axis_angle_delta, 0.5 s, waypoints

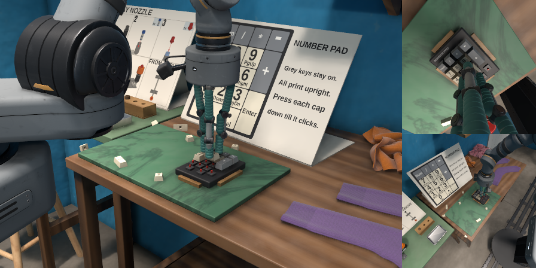R 484 -150 848, 0 1 -100, -26 -97 -1, 18. Camera -237 -482 1197, 83 41 -37, 44 -90 1

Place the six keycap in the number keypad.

position: 0.1 0.0 -0.4; rotation: -0.70 0.05 0.72 0.6; gripper: 1.4
